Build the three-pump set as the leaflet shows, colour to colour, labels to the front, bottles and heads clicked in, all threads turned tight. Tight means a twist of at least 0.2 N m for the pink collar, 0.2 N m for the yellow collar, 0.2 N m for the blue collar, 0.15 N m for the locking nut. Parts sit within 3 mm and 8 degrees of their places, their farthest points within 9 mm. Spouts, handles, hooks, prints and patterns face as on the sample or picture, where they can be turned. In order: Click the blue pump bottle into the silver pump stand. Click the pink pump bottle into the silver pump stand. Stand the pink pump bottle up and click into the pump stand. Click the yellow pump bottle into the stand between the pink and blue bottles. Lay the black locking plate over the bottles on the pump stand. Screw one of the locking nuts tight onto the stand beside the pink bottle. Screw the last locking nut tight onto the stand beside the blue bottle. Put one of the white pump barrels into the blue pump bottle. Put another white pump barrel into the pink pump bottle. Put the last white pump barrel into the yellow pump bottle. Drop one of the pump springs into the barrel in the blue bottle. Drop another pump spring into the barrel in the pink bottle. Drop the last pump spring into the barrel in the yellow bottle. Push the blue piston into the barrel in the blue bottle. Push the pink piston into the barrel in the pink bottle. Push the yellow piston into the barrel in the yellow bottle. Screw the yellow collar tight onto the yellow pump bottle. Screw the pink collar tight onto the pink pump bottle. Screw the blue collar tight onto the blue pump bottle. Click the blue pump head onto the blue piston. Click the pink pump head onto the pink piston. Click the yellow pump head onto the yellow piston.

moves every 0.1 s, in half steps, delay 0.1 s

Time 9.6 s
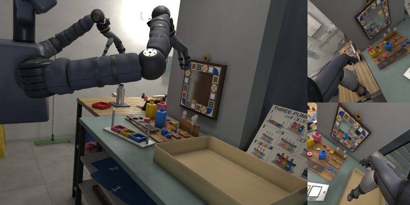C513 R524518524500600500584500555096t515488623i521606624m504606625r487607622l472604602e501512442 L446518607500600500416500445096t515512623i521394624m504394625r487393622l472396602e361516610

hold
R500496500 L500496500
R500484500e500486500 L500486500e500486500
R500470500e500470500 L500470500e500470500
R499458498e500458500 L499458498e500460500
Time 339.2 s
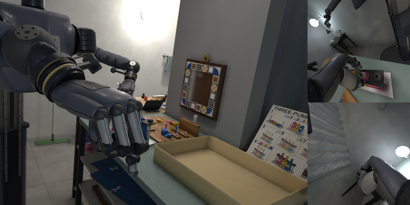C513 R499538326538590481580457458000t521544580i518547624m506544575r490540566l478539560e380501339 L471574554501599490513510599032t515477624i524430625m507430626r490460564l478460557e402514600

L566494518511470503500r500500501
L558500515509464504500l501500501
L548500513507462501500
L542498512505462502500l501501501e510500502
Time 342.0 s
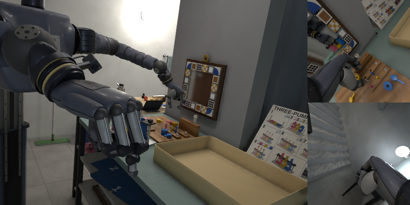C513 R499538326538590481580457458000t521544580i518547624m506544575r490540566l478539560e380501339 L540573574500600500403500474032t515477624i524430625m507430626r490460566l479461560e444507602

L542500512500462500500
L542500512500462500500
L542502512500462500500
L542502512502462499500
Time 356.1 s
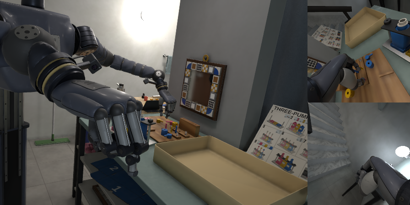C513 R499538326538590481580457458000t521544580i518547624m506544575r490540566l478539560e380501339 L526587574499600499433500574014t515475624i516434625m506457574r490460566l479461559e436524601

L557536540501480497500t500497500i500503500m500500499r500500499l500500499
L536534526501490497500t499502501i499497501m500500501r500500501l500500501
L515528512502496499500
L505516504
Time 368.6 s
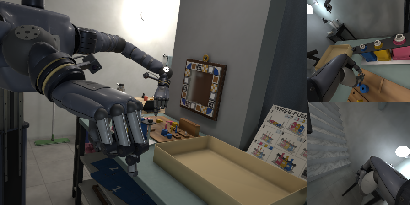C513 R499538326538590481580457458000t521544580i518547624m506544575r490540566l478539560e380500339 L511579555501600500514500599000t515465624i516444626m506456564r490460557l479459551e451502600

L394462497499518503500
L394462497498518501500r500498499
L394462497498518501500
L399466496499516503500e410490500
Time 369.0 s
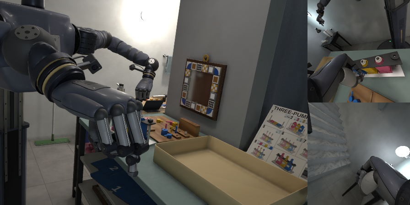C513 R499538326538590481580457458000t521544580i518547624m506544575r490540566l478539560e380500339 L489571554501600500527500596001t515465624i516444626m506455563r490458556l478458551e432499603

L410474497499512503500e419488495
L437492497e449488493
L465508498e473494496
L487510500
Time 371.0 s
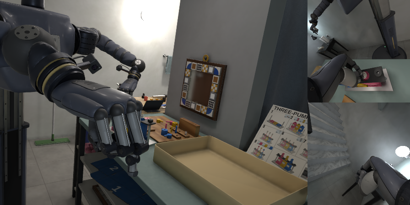C513 R499538326538590481580457458000t521544580i518547624m506544575r490540566l478539560e380501339 L471575554498600497533503594001t515465624i516444626m506455563r490457556l478458551e416497603

L500500500
hold
Lt501491498i501509497
Lt500497499i500503499
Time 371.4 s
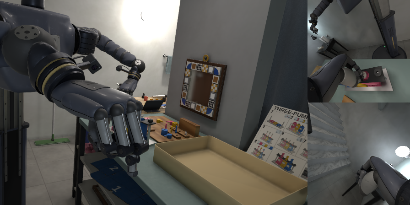C513 R499538326538590481580457458000t521544580i518547624m506544575r490540566l478539560e380501339 L471575554498600497533503594001t515465624i516444626m506455563r490457556l478458551e417497603

Lt500501500i500499500
Lt500502500i500498500
Lt500503500i500497500
Lt500504500i499496500
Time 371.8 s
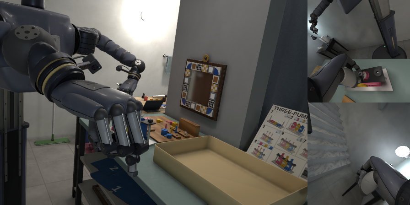C513 R499538326538590481580457458000t521544580i518547624m506544575r490540566l478539560e380501339 L471575554498600497533503594003t515467624i516442626m506455563r490457556l478458551e417497603

Lt500506500i499491500m500502504r500502504l500500503
Lt500504500i499493500m500501504r500501504l500501503
Lm500500505r500502507l501502506
Lm500500503
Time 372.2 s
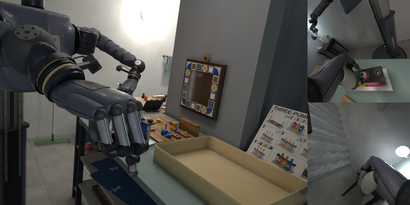C513 R499538326538590481580457458000t521544580i518547624m506544575r490540566l478539560e380501339 L471575554498600497533503594013t515473624i515434626m506456566r490459559l478459554e417497603

L500498500r500500504l500500503
L500486500m500500502r500500502l500500502
L504474500m500500502r500500502
L533482503502496499500m500500502
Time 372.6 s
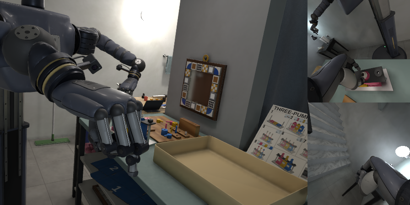C513 R499538326538590481580457458000t521544580i518547624m506544575r490540566l478539560e380501339 L471573554499600497533503594013t515473624i515433626m507456569r490460565l478460558e416497603

L566500506502492499500m500500502r500500501l500500501
L591516509504486498500m500500502
L601526512504480498500m500500502
L603528512502478499500m500500502
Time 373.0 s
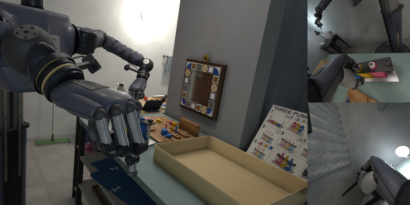C513 R499538326538590481580457458000t521544580i518547624m506544575r490540566l478539560e380501339 L486573555500600499526501597013t515473624i515433626m507456572r490460566l478461559e425498604

L600528511502478499500m500500502
L600528511502476499500
L603528512502476499500
L603530512501476497500
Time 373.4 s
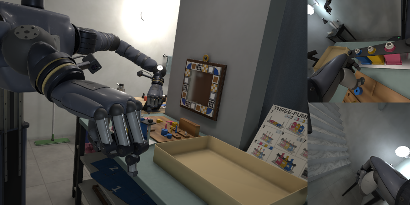C513 R499538326538590481580457458000t521544580i518547624m506544575r490540566l478539560e380501339 L508579558499600500509500600013t515473624i515433626m507456574r490460566l478460560e443501602

L603530512499476498500
L601528512499476498500
L601528512502476499500
L601528512502476499500
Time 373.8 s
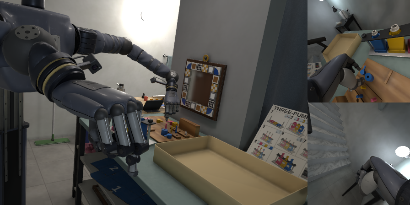C513 R499538326538590481580457458000t521544580i518547624m506544575r490540566l478539560e380501339 L531586560499600499491501600013t515473624i515433626m507456574r490460566l478460560e460504596

L600528511502478499500
L593530510501482497500
L580530510501488497500
L551530507
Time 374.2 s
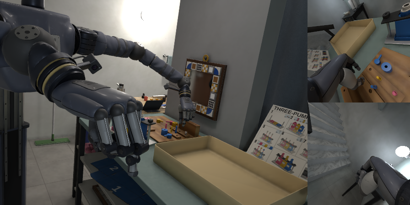C513 R499538326538590481580457458000t521544580i518547624m506544575r490540566l478539560e380501339 L552592562500600500476500597013t515473624i515433626m507456574r490460566l478460560e478508585

L522528504502498499500
L505518502e504520491
hold
hold
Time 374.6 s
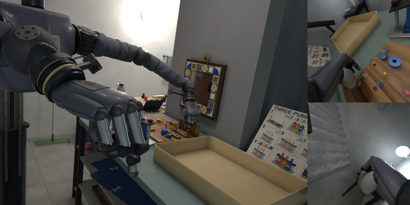C513 R499538326538590481580457458000t521544580i518547624m506544575r490540566l478539560e380500339 L557597563500600500474500597013t515473624i515433626m507456574r490460566l478460560e485514578

hold
hold
L500514500
L499526503
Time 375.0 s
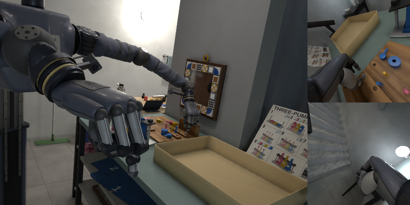C513 R499538326538590481580457458000t521544580i518547624m506544575r490540566l478539560e380500339 L557597563500600500474500597013t515473624i515433626m507456574r490460566l478460560e485514578

L499528503e504526491
L498524501
L498516501
hold
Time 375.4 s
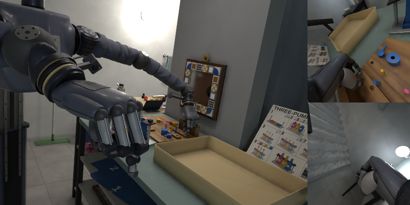C513 R499538326538590481580457458000t521544580i518547624m506544575r490540566l478539560e380501339 L557603563500600500475500597013t515473624i515433626m507456574r490460566l478460560e486519576

hold
hold
Lt500496500i500507499
hold
Lt500496500i501506500
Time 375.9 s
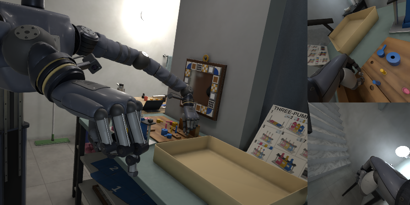C513 R499538326538590481580457458000t521544580i518547624m506544575r490540566l478539560e380501339 L557603563500600500474500597011t515472624i515435626m507456574r490460566l478460560e486519576

Lt500496500i500504500
Li500504500
Lt500496500
Lt500496500i500501500
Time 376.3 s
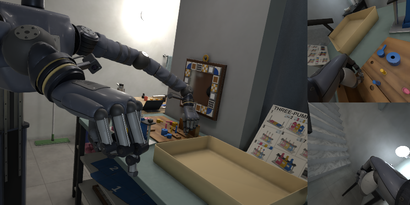C513 R499538326538590481580457458000t521544580i518547624m506544575r490540566l478539560e380501339 L557603563500600500474500597003t515467624i516442626m507456574r490460566l478460560e486519576

Lt501500500i500501500
Lt500497499i501506498m500500499l501500499
Lt501493497i502511496m500500497r500500497l501500498
Lt501489497i502512496l501500497
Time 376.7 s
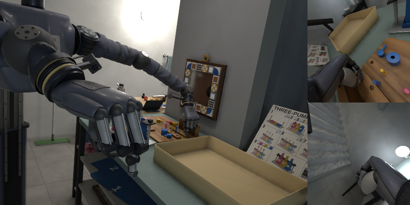C513 R499538326538590481580457458000t521544580i518547624m506544575r490540566l478539560e380501339 L557603563500600500474500597001t515466624i516443625m507456573r490460566l479460559e486519576

Lm500500497r500500497
L498490501m500500497r500500497l500500498
L498476501m500500497r500500497l500500498
L485460497m500500497r500500497l500500498
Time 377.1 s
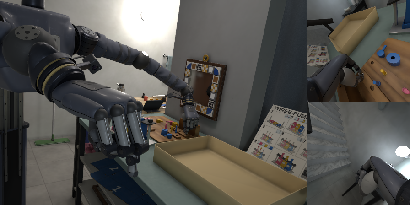C513 R499538326538590481580457458000t521544580i518547624m506544575r490540566l478539560e380501339 L557602563500600501475499597000t515465624i516444625m507456569r490460561l479460556e486519576

L458450488498504501500m500500497r500500497l501499498
L431446480498508501500
L410450475500514500500m500500497r500499498l500499498
L402454472500516500500
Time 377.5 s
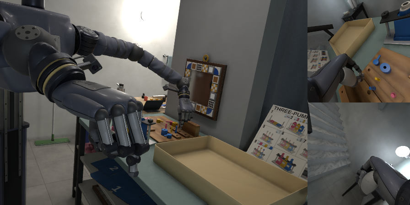C513 R499538326538590481580457458000t521544580i518547624m506544575r490540566l478539560e380501339 L546591561500600500478500598000t515465624i516444625m507456566r490460559l479459553e476510586

L401454471498518501500
L401456471498518501500m500499498r499499499l500499498
L398458470498518501500
L398458470498518501500
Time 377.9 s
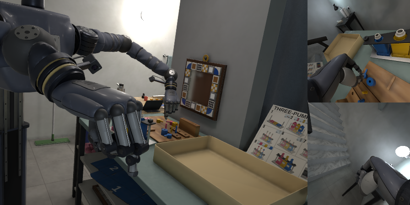C513 R499538326538590481580457458000t521544580i518547624m506544575r490540566l478539560e380501339 L525582554501600500491500600001t515465624i516444625m507455563r490459557l478458551e459501597

L399456471499518503500r500499499
L399456471499518503500
L399456471498518501500
L404460471498518501500
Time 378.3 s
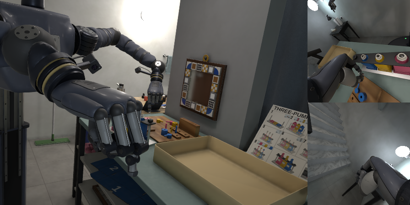C513 R499538326538590481580457458000t521544580i518547624m506544575r490540566l478539560e380501339 L503572548501600500504500600001t515465624i516444625m507455563r490458556l478458551e444493601

L410464475499514503500
L429478481499508503500
L455500487
L478512493499502503500
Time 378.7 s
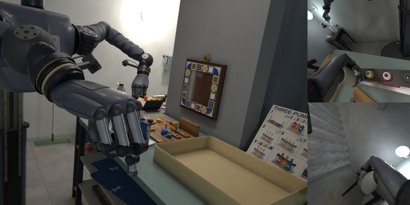C513 R499538326538590481580457458000t521544580i518547624m506544575r490540566l478539560e380501339 L487566544501600500513500599001t515465624i516444625m507455563r490458556l478458551e430487602

L495510498
hold
hold
hold
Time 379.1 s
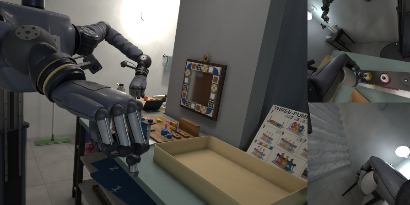C513 R499538326538590481580457458000t521544580i518547624m506544575r490540566l478539560e380501339 L484568543500600500513500599001t515465624i516444625m507455563r490458556l478458551e429487602

L500512500497500499500
L502524499494500501500
L502524499
L500518500
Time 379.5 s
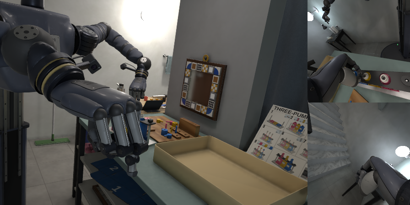C513 R499538326538590481580457458000t521544580i518547624m506544575r490540566l478539560e380501339 L484571543499600497513503599001t515465624i516444625m507455563r490458556l478458551e430488602

L500510500499500498500
hold
hold
hold
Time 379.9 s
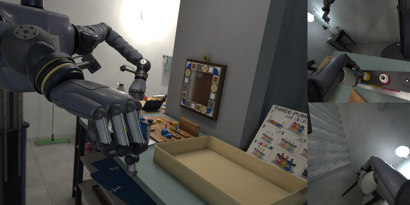C513 R498538326538590481580457458000t521544580i518547624m506544575r490540566l478539560e380501339 L484572542500600496513504599001t515465624i516444625m507455563r490458556l478458551e431488602

L503494501
L500484500
L500486500
hold
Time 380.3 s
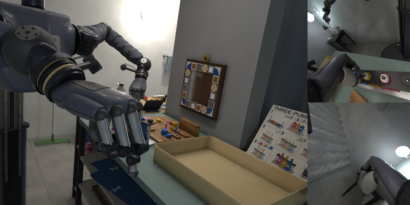C513 R499539326538590481580457458000t521544580i518547624m506544575r490540566l478539560e380501339 L484570543500600496513504599001t515465624i516444625m507455563r490458556l478458551e430488602

hold
hold
L500504500
L499508498
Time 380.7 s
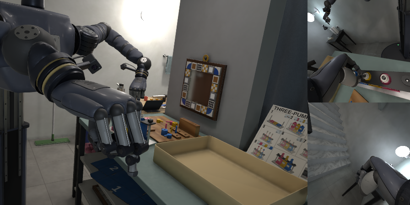C513 R499538326538590481580457458000t521544580i518547624m506544575r490540566l478539560e380501339 L484570543500600496513504599001t515465624i516444625m507455563r490458556l478458551e430488602

L499512498502500499500
L500510500
L500506500
hold
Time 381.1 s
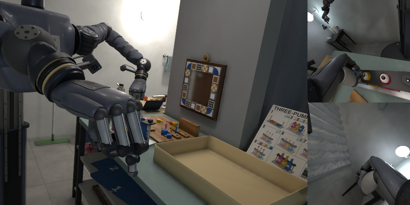C513 R499538326538590481580457458000t521544580i518547624m506544575r490540566l478539560e380501339 L484572542500600497513503599001t515465624i516444625m507455563r490458556l478458551e431488602

hold
L500498500
L500494500
L500494500
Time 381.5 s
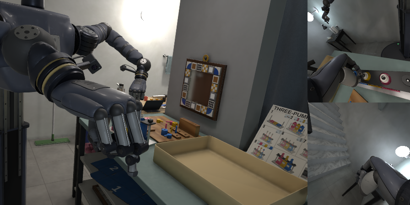C513 R499538326538590481580457458000t521544580i518547624m506544575r490540566l478539560e380501339 L484572542500600497513503599001t515465624i516444625m507455563r490458556l478458551e431488602

hold
hold
hold
L501506502
L502510504
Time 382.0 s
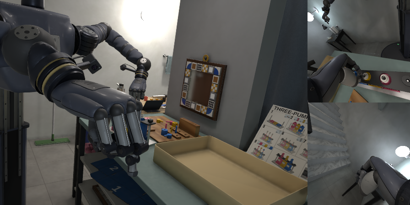C513 R499538326538590481580457458000t521544580i518547624m506544575r490540566l478539560e380501339 L484571542500600497513503599001t515465624i516444625m507455563r490458556l478458551e430488602

L502506504
hold
hold
hold
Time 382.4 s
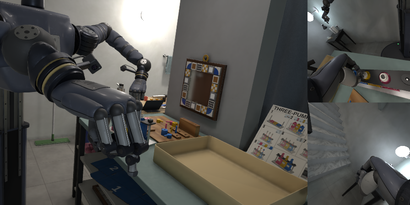C513 R499538326538590481580457458000t521544580i518547624m506544575r490540566l478539560e380501339 L484572543500600497513503599001t515465624i516444625m507455563r490458556l478458551e431488602

hold
L500510500
L500516500
L500512500
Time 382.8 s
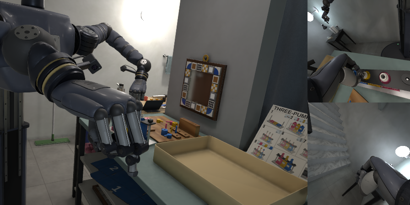C513 R499538326538590481580457458000t521544580i518547624m506544575r490540566l478539560e380501339 L484573543500600497513503599001t515465624i516444625m507455563r490458556l478458551e431488602

hold
hold
hold
Lt500495498i501505498
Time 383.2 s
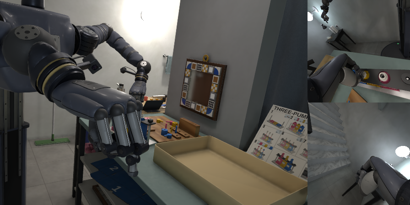C513 R499538326538590481580457458000t521544580i518547624m506544575r490540566l478539560e380501339 L484575543500600497513503599001t515465624i516444625m507455563r490458556l478458551e432489602

Lt500499500i500500501
Lt500501500i500499500
Lt500503500i500498499
Lt500504500i499497499
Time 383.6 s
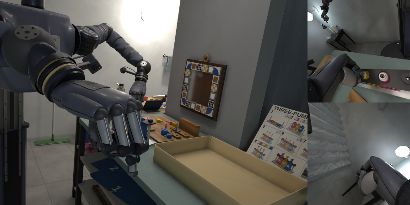C513 R499538326538590481580457458000t521544580i518547624m506544575r490540566l478539560e380501339 L484575543500600497513503599002t515466624i516442626m507455563r490458556l478458551e432489602

Lt500507500i499492500m500500502r500501502l500501501
Lt500504500m500503504r500503503l500502505
Lm499500505r500501506l500501504
Lm500502505r500501504l501502504
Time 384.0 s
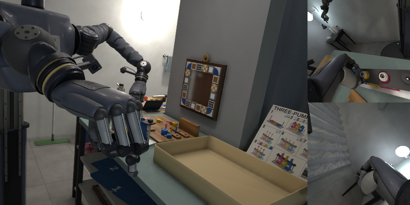C513 R499538326538590481580457458000t521544580i518547624m506544575r490540566l478539560e380501339 L484575543500600497513503599011t515472624i515436625m507456565r490459558l478459552e432489602

Lm500500507r500500503l501501504
L500492500r500500502l501501504
L500478500r500500502
L518478509500498500500m499499502r500500502
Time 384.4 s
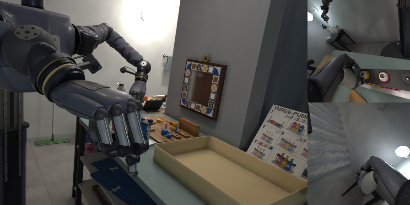C513 R499538326538590481580457458000t521544580i518547624m506544575r490540566l478539560e380501339 L484574543500600497513503599012t515472624i515434626m507457572r490460562l479461557e432489602

L551496525503492501500r500500502l500500501
L579516538504486500500r500500502
L591528545504480500500
L597534547503474501500
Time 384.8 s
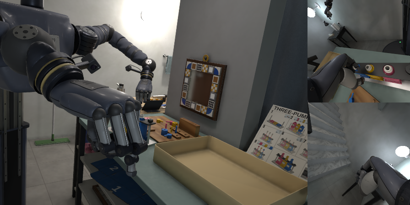C513 R498538326538590481580457458000t521544580i518547624m506544575r490540566l478539560e380501339 L494573547500600499508501600012t515472624i515434626m506456574r490460565l479461559e436490602

L595536547502474499500
L594534546501474497500
L594534546502474499500
L595536547500474500500
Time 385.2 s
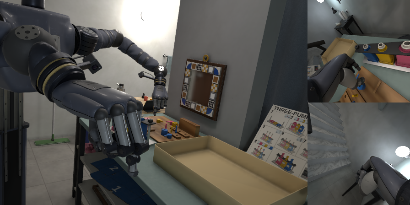C513 R499538326538590481580457458000t521544580i518547624m506544575r490540566l478539560e380501339 L515580558500600500489500599012t515472624i515434626m506456574r490460566l479461560e448496600

L597536547499474498500
L592536547501476497500
L585536541502480499500
L564534532502486499500
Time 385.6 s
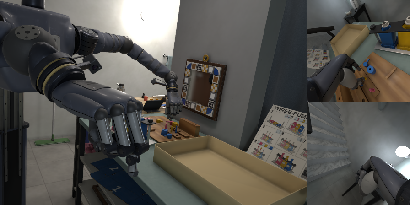C513 R499538326538590481580457458000t521544580i518547624m506544575r490540566l478539560e380501339 L535588568500600499470501595012t515472624i515434626m506456574r490460566l479461560e463503595

L536532517
L514524509
L504512503
hold
